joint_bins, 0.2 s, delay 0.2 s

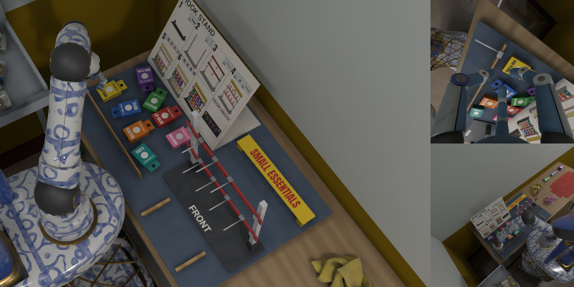R joints -41 35 22 102 -22 46 73, 326 392 110, 5 -1 -100, 100 2 5, 32, tips 0 -24 146, 21 12 146, -21 12 146. Torso joints 585. Base. Camera 10 -685 1674, 30 38 -87, 84 -54 5

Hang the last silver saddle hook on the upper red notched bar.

127 129 128 127 128 128 129 58 128 128 128 128 128 128 128 128 128 128 128 128 128
